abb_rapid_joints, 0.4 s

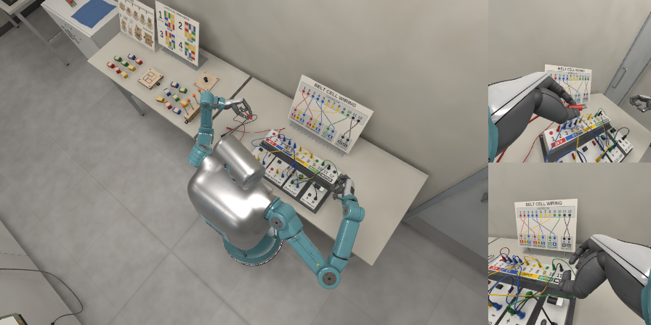R joints -30 61 53 131 98 -60 38, 376 -323 1061, 6 71 -70, 100 -9 0, 9, tips 17 30 106, 18 64 108, 7 44 75. L joints 38 32 21 134 91 -96 61, 382 192 1185, -9 -86 -51, -98 16 -9, 0, tips 16 -36 125, 17 -57 126, 6 -45 63. Torso joints 299. Base. Camera -136 -397 2387, 23 34 -91, 62 -77 -13
T_ROB_R: MoveAbsJ [-30.4,60.9,52.5,131.3,98.2,-59.8,37.8], vmax, fine, tool0;
T_ROB_R: g_MoveTo 8.7;
T_ROB_R: Set_thumb [17.4,29.9,106.3];
T_ROB_R: Set_index [17.7,63.7,107.7];
T_ROB_R: Set_middle [6.6,43.5,74.5];
T_ROB_L: MoveAbsJ [38.2,31.9,20.7,134.1,90.7,-96.4,61.3], vmax, fine, tool0;
T_ROB_L: g_MoveTo 0.4;
T_ROB_L: Set_thumb [15.9,-35.6,124.5];
T_ROB_L: Set_index [17.4,-57.0,126.1];
T_ROB_L: Set_middle [6.4,-44.9,62.9];
Set_torso [298.7];
Set_base [0.0,0.0,0.0];

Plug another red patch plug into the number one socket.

T_ROB_R: MoveAbsJ [-30.4,60.9,52.5,131.3,98.3,-59.8,37.7], vmax, fine, tool0;
T_ROB_R: g_MoveTo 8.6;
T_ROB_R: Set_thumb [17.4,29.8,106.4];
T_ROB_R: Set_middle [6.6,43.6,74.7];
T_ROB_L: MoveAbsJ [43.8,36.3,-0.8,133.9,72.1,-97.3,46.9], vmax, fine, tool0;
T_ROB_L: g_MoveTo 0.2;
T_ROB_L: Set_thumb [17.9,-52.1,118.7];
T_ROB_L: Set_index [19.1,-41.0,119.9];
T_ROB_L: Set_middle [6.3,-45.0,62.8];
